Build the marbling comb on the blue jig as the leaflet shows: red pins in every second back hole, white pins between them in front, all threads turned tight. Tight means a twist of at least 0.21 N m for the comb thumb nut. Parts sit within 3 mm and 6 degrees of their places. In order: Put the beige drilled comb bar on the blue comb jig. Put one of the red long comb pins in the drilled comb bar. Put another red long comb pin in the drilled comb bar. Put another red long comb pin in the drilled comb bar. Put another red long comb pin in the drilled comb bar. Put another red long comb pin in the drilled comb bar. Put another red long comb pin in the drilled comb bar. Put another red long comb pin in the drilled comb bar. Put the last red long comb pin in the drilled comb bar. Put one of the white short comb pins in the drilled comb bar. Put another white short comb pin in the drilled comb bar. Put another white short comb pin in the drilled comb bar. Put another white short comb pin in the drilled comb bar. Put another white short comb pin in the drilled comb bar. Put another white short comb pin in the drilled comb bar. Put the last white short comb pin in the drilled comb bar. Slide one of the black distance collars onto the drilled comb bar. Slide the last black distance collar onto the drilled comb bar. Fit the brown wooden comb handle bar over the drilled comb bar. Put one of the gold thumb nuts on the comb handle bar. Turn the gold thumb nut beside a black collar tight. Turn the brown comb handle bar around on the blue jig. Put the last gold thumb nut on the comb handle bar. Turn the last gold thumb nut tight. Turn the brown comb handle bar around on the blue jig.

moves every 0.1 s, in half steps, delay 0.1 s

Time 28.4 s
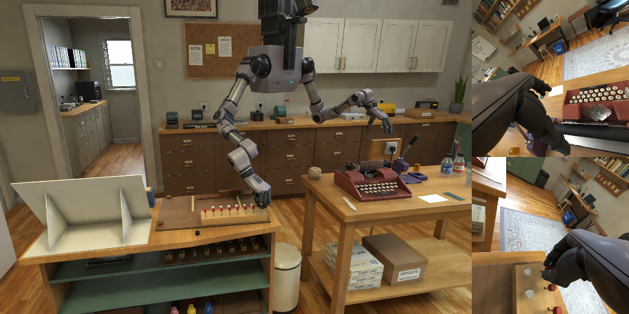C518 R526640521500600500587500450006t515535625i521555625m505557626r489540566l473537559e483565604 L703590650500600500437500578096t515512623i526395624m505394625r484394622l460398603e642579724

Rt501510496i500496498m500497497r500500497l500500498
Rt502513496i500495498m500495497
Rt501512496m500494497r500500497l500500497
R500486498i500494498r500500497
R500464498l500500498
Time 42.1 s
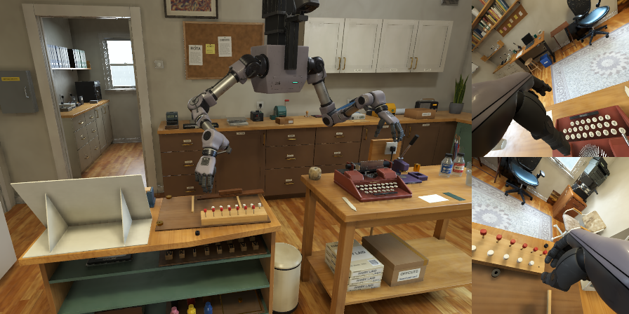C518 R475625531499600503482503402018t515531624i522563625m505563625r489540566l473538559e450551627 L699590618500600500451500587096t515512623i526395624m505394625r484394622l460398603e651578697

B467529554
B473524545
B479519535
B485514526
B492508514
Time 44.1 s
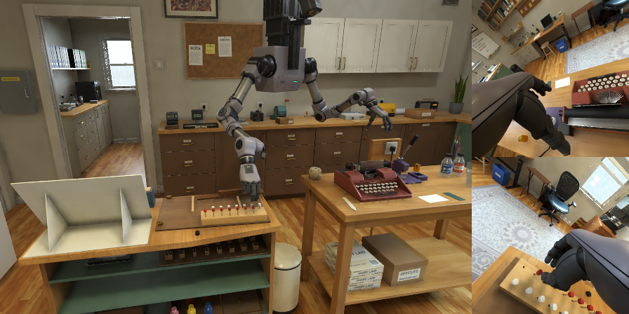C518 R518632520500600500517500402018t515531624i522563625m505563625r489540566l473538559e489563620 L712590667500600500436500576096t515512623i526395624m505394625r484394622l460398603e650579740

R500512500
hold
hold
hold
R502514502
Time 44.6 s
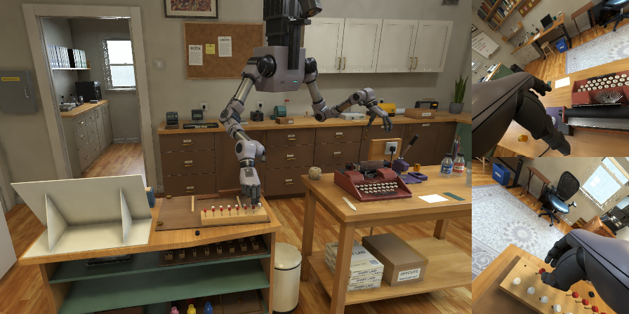C518 R518634520500600500517500402018t515531624i522563625m505563625r489540566l473538559e492565620 L712590667500600500436500576096t515512623i526395624m505394625r484394622l460398603e650579740

R502526500t500501500m500499500
R502530500t500504500i500497500m500495500
R502522500
R500514500t500504500i500497500m500495500
Rt500503500i500496500m500495500
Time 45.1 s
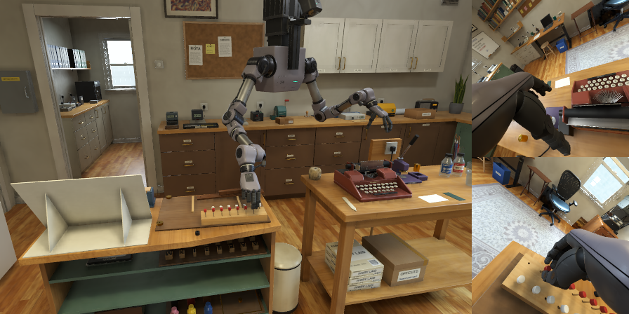C518 R518640520500600500517500402011t515534624i522561625m505559625r489540566l473538559e496567619 L712590667500600500436500576096t515512623i526395624m505394625r484394622l460398603e650579740

Rt500503500m500495500
Rt500503500i500496500m500495500
Rt500501500i500500499m500499500
Rt500506498i500498499m500498498r500500499l500500499
R498496500t501511496i500496498m500496497r500500497l500500497
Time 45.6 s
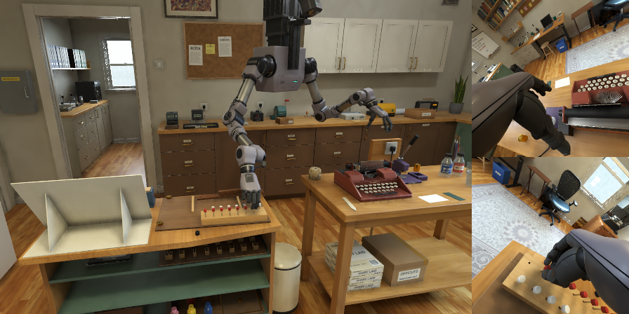C518 R518640520500600500517500402006t515535625i521558625m505555626r489540566l473538559e496568619 L712590667500600500436500576096t515512623i526395624m505394625r484394622l460398603e650579740

R500478500t501512496i500494499m500495497
R500458500i499493498r500500497
R496438503m500495498r500500497l500500498
R495422507l500500498
R492414514r500500497l500500498
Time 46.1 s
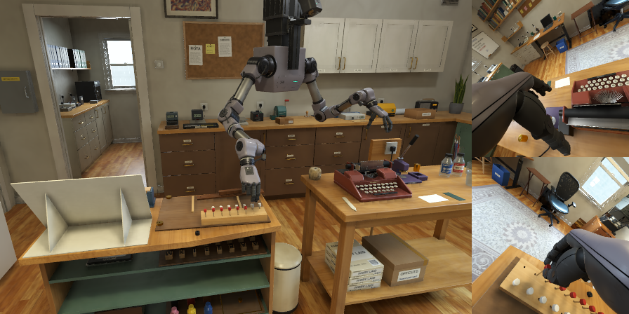C518 R518630520500600499517499401003t515538624i521558625m505553625r489540561l473538556e490565620 L712590667500600500436500577096t515512623i526395624m505394625r484394622l460398603e650579740

R491416520l500501498
R491438520r500501497l500501498
R494462515
R497482509r500501498l500501498
R498494502
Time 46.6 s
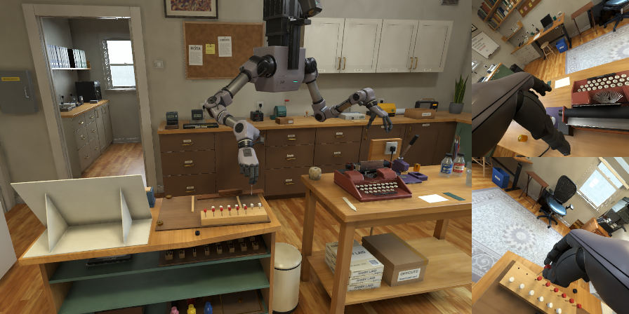C518 R516614524500600499517500401003t515538624i521558625m505553625r488541558l473539553e473549619 L712590667500600500436500577096t515512623i526395624m505394625r484394622l460398603e650578740

hold
Rr500501499l500501499
R500500500
hold
B501498497
B505494490
B509489480
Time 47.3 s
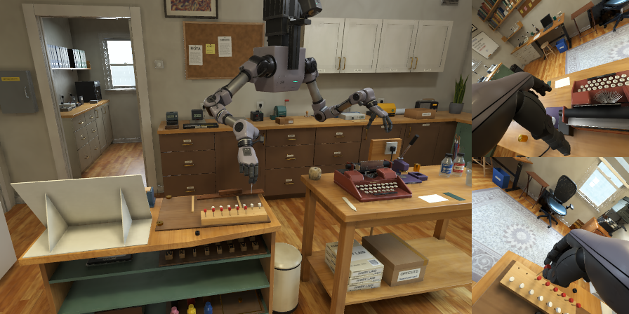C518 R516614524500600500517500401003t515538624i521558625m505553625r488542556l472540551e472548619 L712590666500600500436500577096t515512623i526395624m505394625r484394622l460398603e650579740

B514483469
B519477459
B523471450
R500498498 B526466441
B528462435
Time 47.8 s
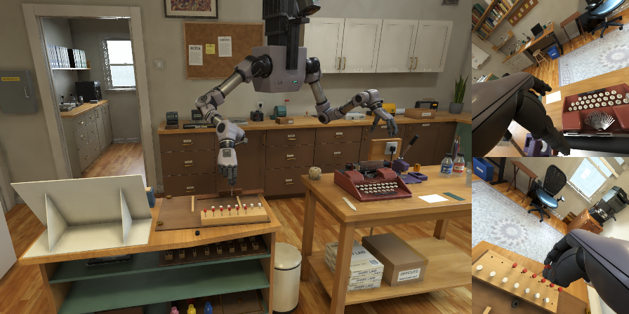C518 R491614520500600500505500400003t515538624i521558625m505553625r488542556l472540551e459548619 L704590636500600500446500584096t515512623i526395624m505394625r484394622l460398603e651579716

B531458428
B533456425
B534454421
B535453418
B534453419
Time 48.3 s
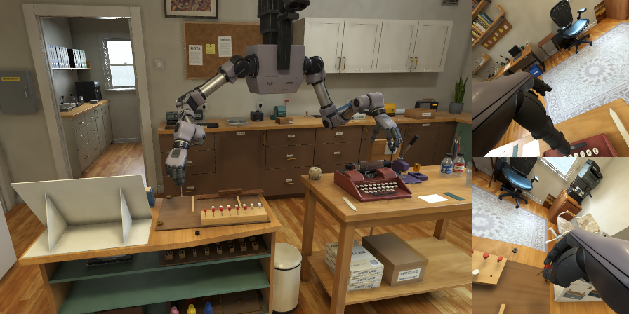C518 R437614520500600500478500402003t515538624i521558625m505553625r488542556l472540551e432548624 L673590575500600500470500595096t515512623i526395624m505394625r484394622l460398603e643579667

Ri499492498m500497499r500501500 B534453420
B533455423
B531459429
B528462434
B525467442
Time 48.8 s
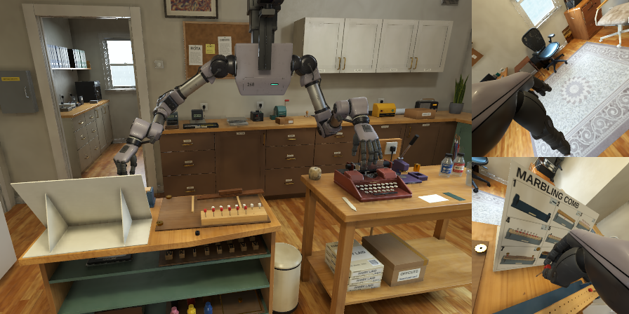C518 R380613536500600500451500413003t515538624i521558626m505554625r488543556l472540551e405548637 L622590521500600500499500600096t515512623i526395624m505394625r484394622l460398603e620579618

B523471448
B519476457
B514482468
B510488478
B505494489
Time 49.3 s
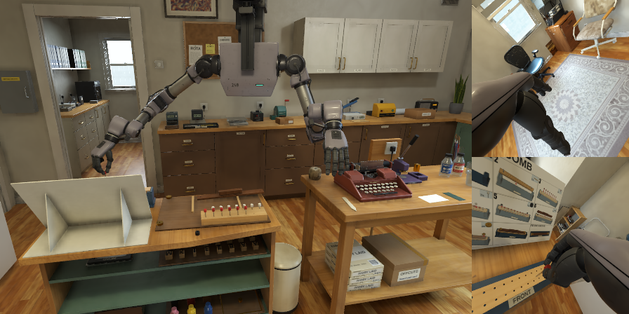C518 R348613554500600500436500423003t515538624i521558626m505554625r488543556l472540551e392548649 L583590497500600500517500599096t515512623i526395624m505394625r484394622l460398603e599579592

hold
hold
hold
hold
hold
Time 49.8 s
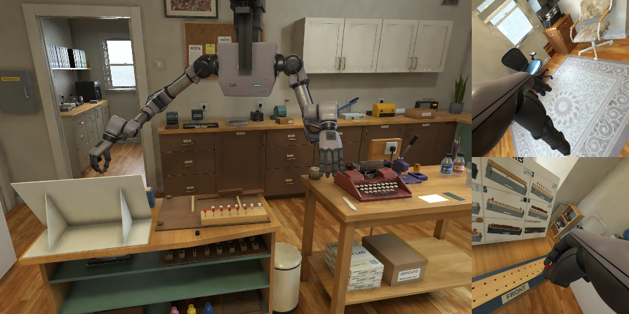C518 R345613556500600500435500424003t515538624i521558626m505554625r488543556l472540551e390548650 L580590495500600500519500598096t515512623i526395624m505394625r484394622l460398603e597579590

hold
R484490489
R463484474
R442496459500498500500
R433518453
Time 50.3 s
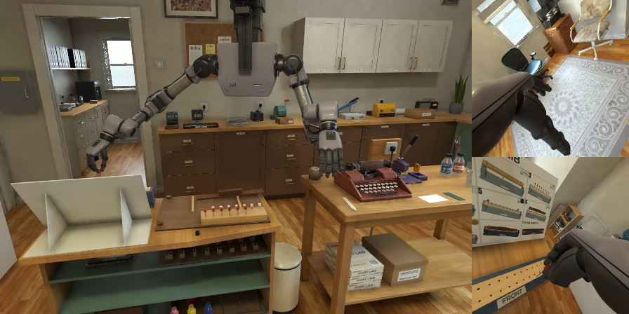C518 R341612554500600500435500424003t515538624i521558626m505554625r488543556l472540551e390549647 L579590495500600500519500598096t515512623i526395624m505394625r484394622l460398603e597579590

R451536462500498502500
R474542476500498502500
R489534494i499492497
R496518499
R498508500
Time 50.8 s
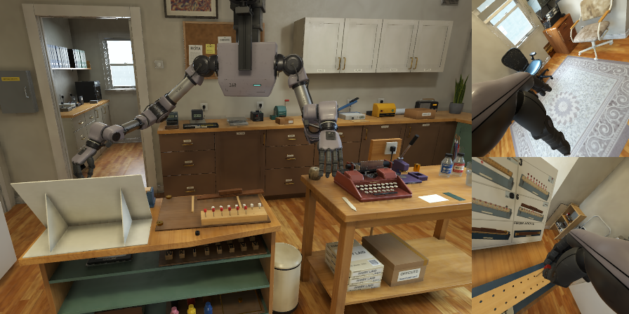C518 R331619546501600500436501423003t515538624i521558626m505554625r488543556l472540551e396558628 L579590495500600500519500598096t515512623i526395624m505394625r484394622l460398603e597579590

R500506500
R500506500
hold
R500502500
hold
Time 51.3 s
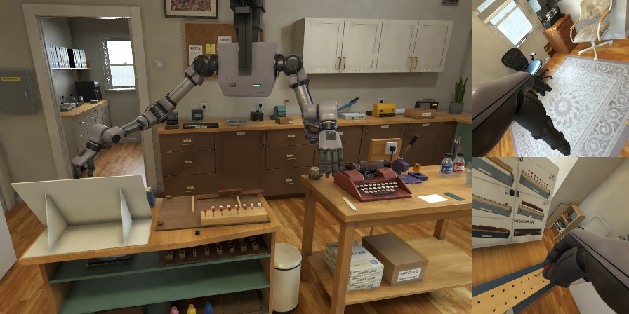C518 R331621546500600500436500423003t515537624i521558626m505553625r488543556l472540551e397559628 L579590495500600500519500598096t515512623i526395624m505394625r484394622l460398603e597579590

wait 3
R500502498
R499504494
R499504496
R500504498
hold
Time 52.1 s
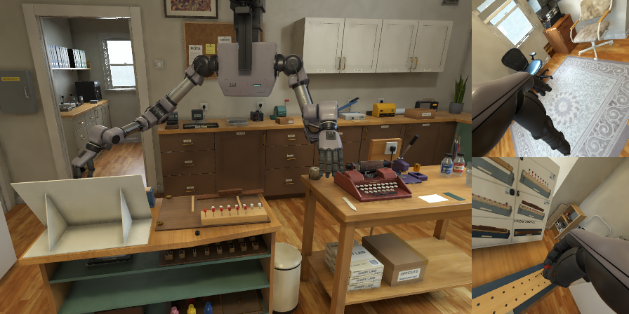C518 R330622545500600500436500423003t515537624i521558626m505553625r488543556l472540551e397559626 L579590494500600500519500598096t515512623i526395624m505394625r484394622l460398603e597579590

R500502500i499491496m500498499
R498504500
R500508500
Rt501508497i499493497
Rt501506498i500494498m500499500
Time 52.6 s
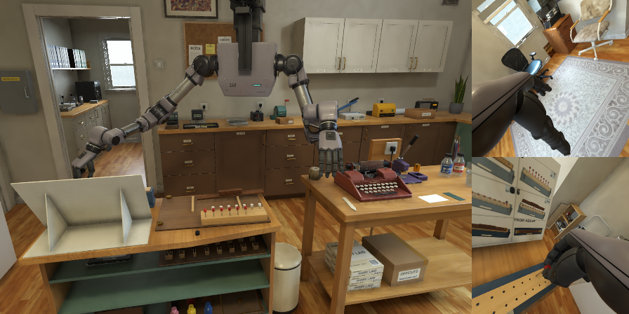C518 R330623545500600500436500423003t515537624i521557625m505554625r488543556l472540551e398560625 L579590495500600500519500598096t515512623i526395624m505394625r484394622l460398603e597579590

hold
hold
R500516502496500501500
R499532504494500501500
R501544506494500501500
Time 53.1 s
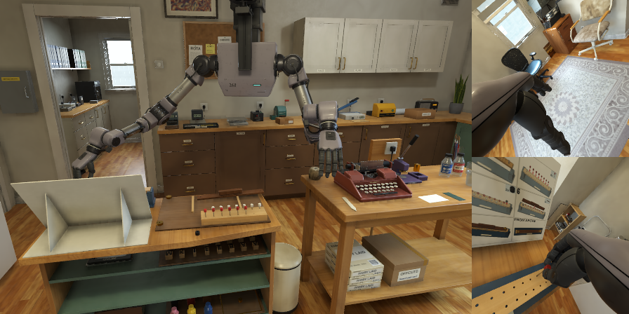C518 R330625546500600498436499423004t515537624i521558625m505554625r488543556l472540551e398560625 L579590495500600500519500598096t515512623i526395624m505394625r484394622l460398603e597579590

R501544504492500501500
R501538504
R501528504496500501500t501505499i500495499
R500514500496500501500t500502500i500498500m500499500
R500508502t500499500i500501500m500501500
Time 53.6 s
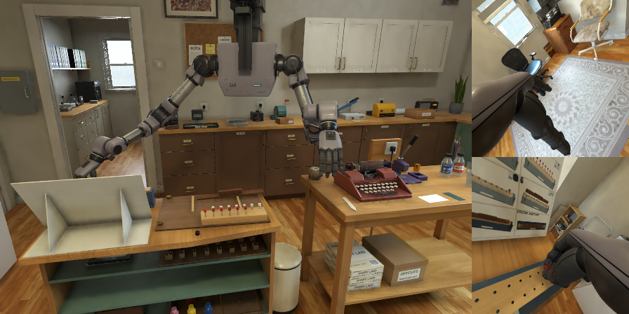C518 R330635546499600494436495423004t515537624i521558625m505554626r488543556l472540551e401563623 L579590495500600500519500598096t515512623i526395624m505394625r484394622l460398603e597579590

hold
Rm500501500
Rt500498500i500501500m500502500
Rt500496500i500503500m500504500
Rt500495500m500504500
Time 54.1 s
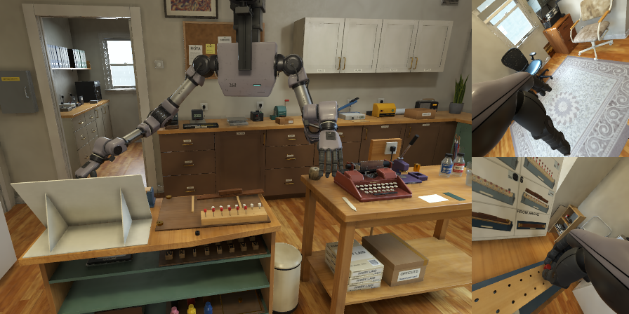C518 R330635546499600493436494423007t515536624i522560626m505556626r488543556l472540551e401563623 L579590495500600500519500598096t515512623i526395624m505394625r484394622l460398603e597579590

hold
Rt499496501i500500499
R500496500t499495501m500501500
R502472502t499494501i500501500m500504500r500498504l500498504
R509446505r500497506l501497505
R535432516502500500500t500501500r500497507l501498506
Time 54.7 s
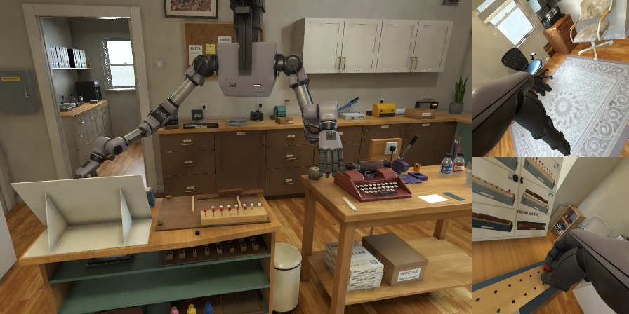C518 R331633546499600493436494424017t515529624i522562625m505560626r488543557l472540551e401563625 L580590494500600500519500598096t515512623i526395624m505394625r484394622l460398603e597579590

R565436525504500499500r500499505l500499505
R583442535r500500504
R585450534504500497500l500500502
R569480527
R550508518
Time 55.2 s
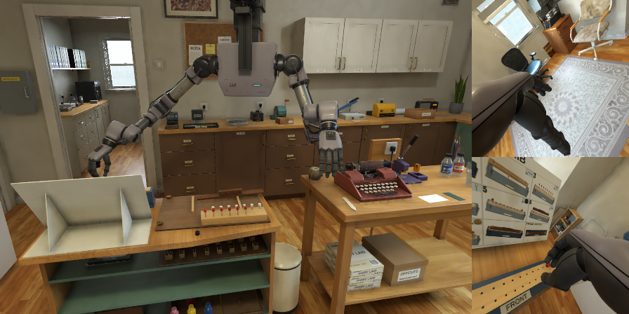C518 R347617554498600496436496424018t515530624i522563625m505563626r489540565l473537559e394554649 L579590495500600500519500598096t515512623i526395624m505394625r484394622l460398603e597578589

R528516509502500498500
hold
hold
hold
B499501501
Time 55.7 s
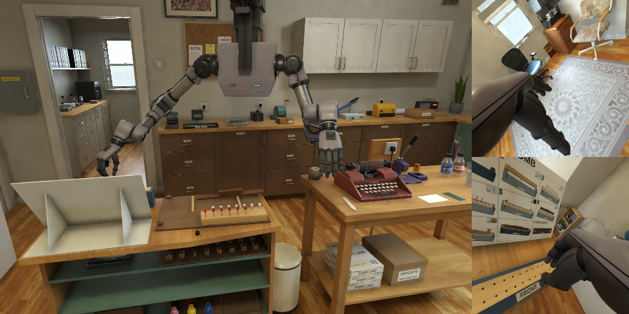C518 R354618556499600497435497424018t515530624i522563625m505563626r489540566l473538559e396554653 L579590494500600500519500598096t515512623i526395624m505394625r484394622l460398603e597579590

B497503506
B493507515
B488512526
B482516536
B477521546
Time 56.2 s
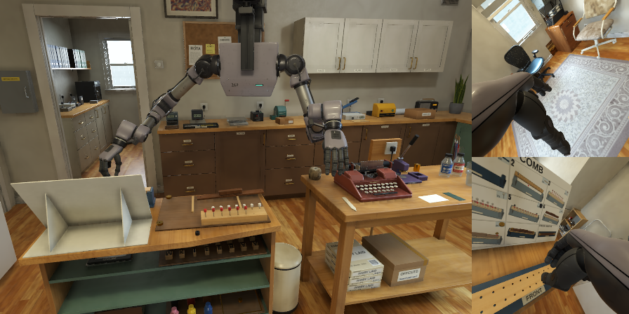C518 R362618550500600497440497420018t515530624i522563625m505563626r489540566l473538559e400554648 L591590501500600500513500599096t515512623i526395624m505394625r484394622l460398603e605579599

B472524555
B468528563
B465530569
B463532574
R500500502 B461533578
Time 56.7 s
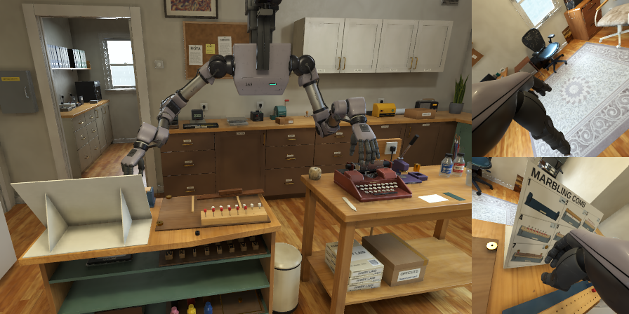C518 R396618534500600497457497410018t515530624i522563625m505563626r489540566l473538559e412554638 L630590531500600500493500600096t515512623i526395624m505394625r484394622l460398603e623578627

B459535581
B459534580
B459534581
B461533577
B463531572
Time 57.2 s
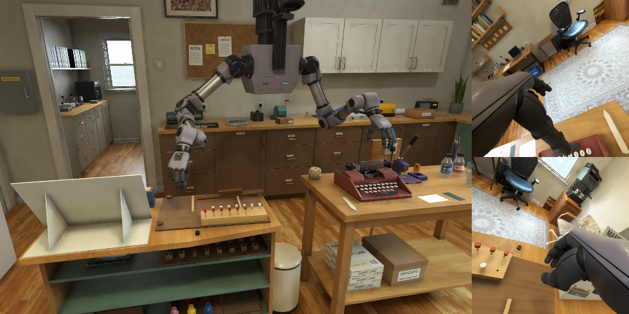C518 R450618522501600497485497401018t515530624i522563625m505563626r489540566l473538559e435554626 L675590589500600500464500593096t515512623i526395624m505394625r484394622l460398603e640578679

B466529568
B469527562
B473524554
B478520545
B484515534
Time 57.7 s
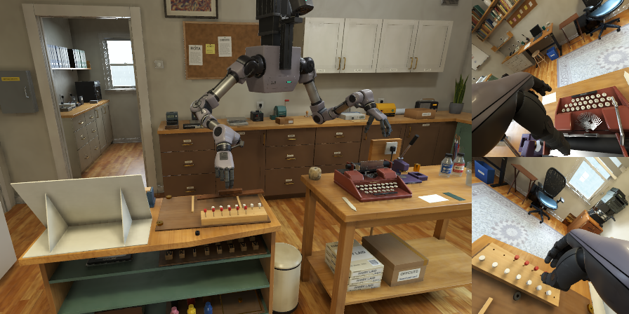C518 R499618526502600498511497401018t515530624i522563625m505563626r489540566l473538559e458554623 L698590648500600500441500581096t515512623i526395624m505394625r484394622l460398603e641578728

B488511525
B493506514
hold
hold
hold
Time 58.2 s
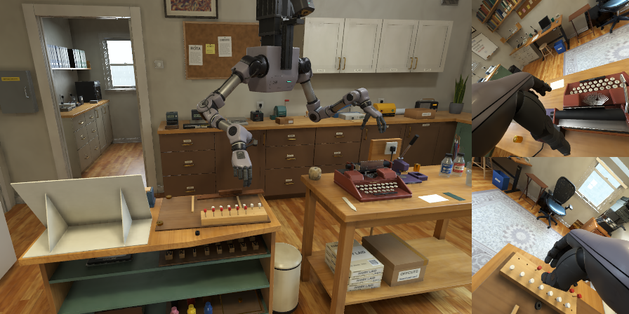C518 R510618529502600498518497402018t515530624i522563625m505563626r489540566l473538559e462554622 L701590663500600500436500577096t515512623i526395624m505394625r484394622l460398603e640578737

hold
hold
hold
R499510484
R499524470502500502500
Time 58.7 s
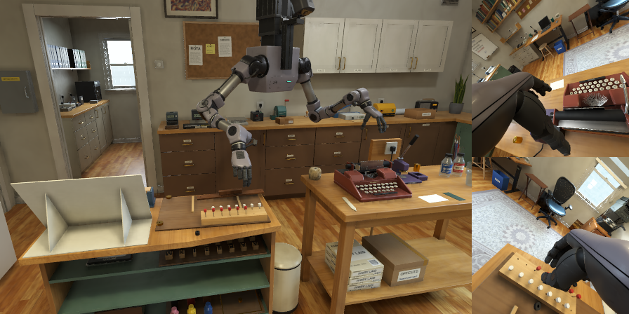C518 R510618528502600498517497402018t515530624i522563625m505563626r489540566l473538559e462554622 L701590662500600500436500577096t515512623i526395624m505394625r484394622l460398603e640579736

R501548457503500504500
R501566455503500504500
R503562471502500502500
R502548486500500502500
R499528496
